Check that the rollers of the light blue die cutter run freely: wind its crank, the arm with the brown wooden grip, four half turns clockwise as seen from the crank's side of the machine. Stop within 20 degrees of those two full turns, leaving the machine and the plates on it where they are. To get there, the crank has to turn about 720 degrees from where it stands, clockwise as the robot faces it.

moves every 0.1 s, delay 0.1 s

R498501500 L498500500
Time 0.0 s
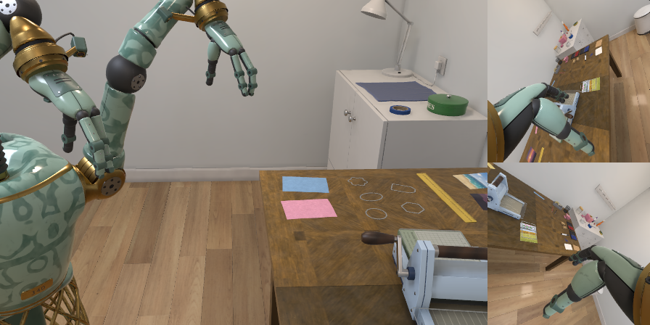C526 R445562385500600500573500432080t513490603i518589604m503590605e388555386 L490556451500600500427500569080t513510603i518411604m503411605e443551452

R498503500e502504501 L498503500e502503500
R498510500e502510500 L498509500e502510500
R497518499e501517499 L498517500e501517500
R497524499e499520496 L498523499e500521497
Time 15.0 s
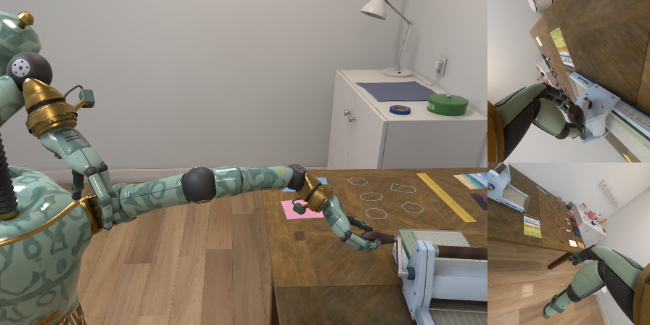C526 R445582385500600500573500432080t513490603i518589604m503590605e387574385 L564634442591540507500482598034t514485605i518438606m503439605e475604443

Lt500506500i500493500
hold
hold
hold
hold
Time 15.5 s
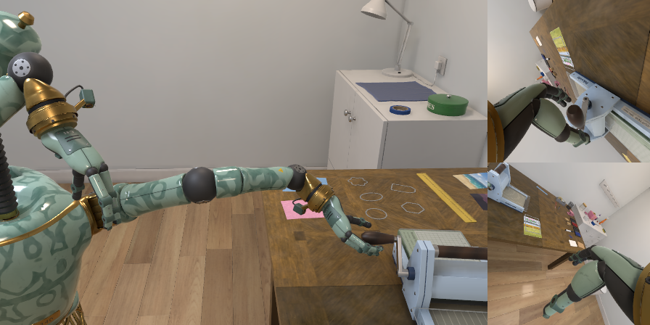C526 R445582385500600500573500432080t513490603i518589604m503590605e388574386 L565635442591540507500482598063t513499605i518423606m503422605e475604443

L496499500
L492497500
L487494499
L482491498
L477488498
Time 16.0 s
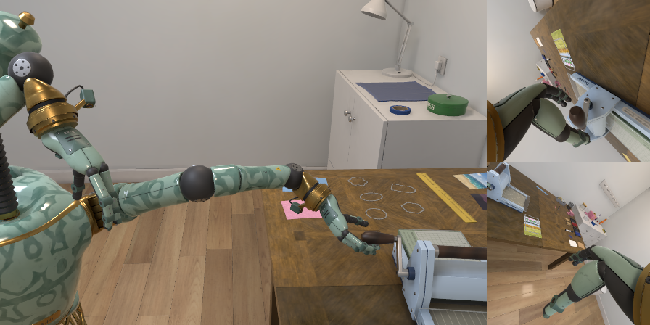C526 R445582385499600500573500432080t513490603i518589604m503590605e388574385 L562634442591540507500482598063t513499605i518423606m503422605e474601441

L472484498
L468480498
L466477498
L468477498e480485486
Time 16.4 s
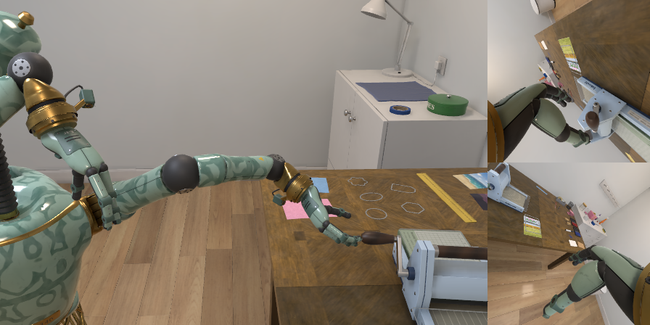C526 R445582385499600500573500432080t513490603i518589604m503590605e388574386 L553628441591540507500482598063t513499605i518423606m503422605e466592434

L473479498
L482486499
L491494500
L497498500
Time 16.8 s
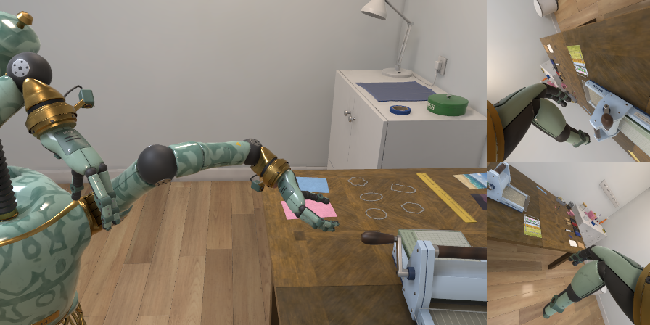C526 R445582385499600500573500432080t513490603i518589604m503590605e388574386 L540619441591540507500482598063t513499605i518423606m503422605e458586430

hold
hold
hold
hold
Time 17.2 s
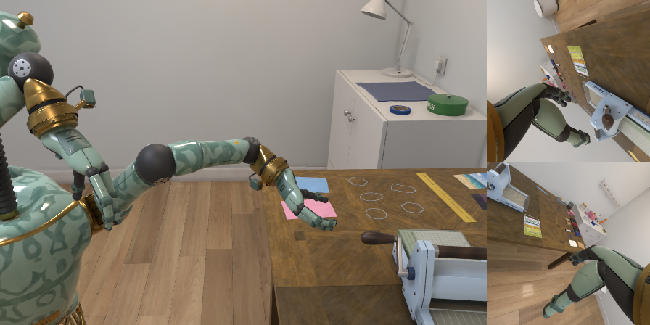C526 R445582385499600500573500432080t513490603i518589604m503590605e388574386 L540618441591540507500482598063t513499605i518423606m503422605e457586429

L499499500
hold
hold
L499500500
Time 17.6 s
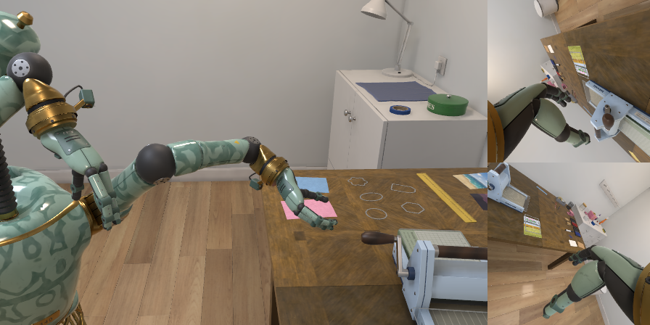C526 R445582385500600500573500432080t513490603i518589604m503590605e388574386 L540618441591540507500482598063t513499605i518423606m503422605e458586430

hold
hold
hold
hold
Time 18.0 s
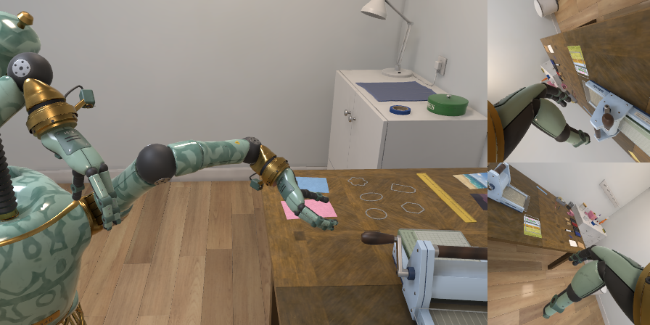C526 R445582385500600500573500432080t513490603i518589604m503590605e388574386 L540618441591540507500482598063t513499605i518423606m503422605e458586430

hold
hold
hold
hold
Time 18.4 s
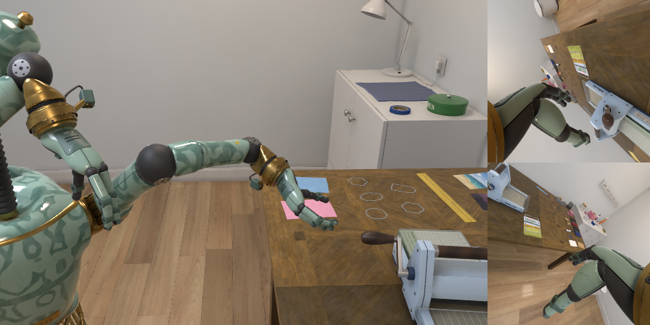C526 R445582385500600500573500432080t513490603i518589604m503590605e388574386 L540618441591540507500482598063t513499605i518423606m503422605e458586430

done
